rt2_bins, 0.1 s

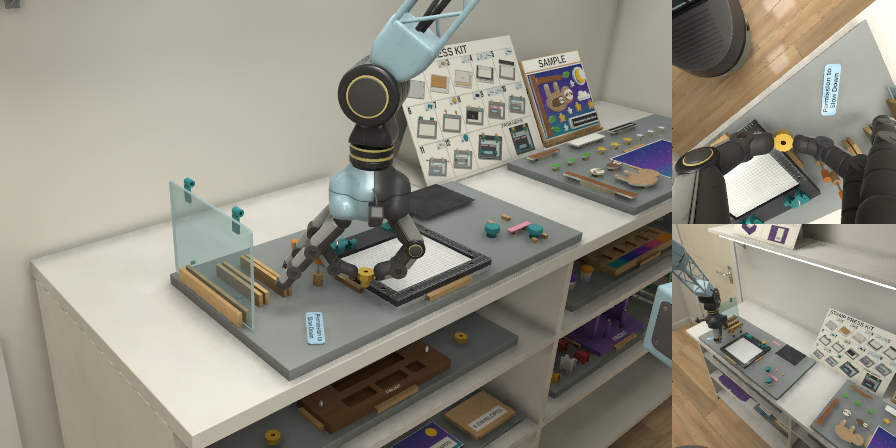R 531 391 925, 0 0 -100, 40 92 0, 21, tips 0 -24 158, 30 116 164, 0 20 160, -30 111 168. Base. Camera -283 802 1439, 83 -37 -43, -39 -92 3

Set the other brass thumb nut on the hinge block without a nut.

0 147 124 131 128 128 127 245 128 128 128 128 126 129 128 128 128 128 128 128 128 128 128
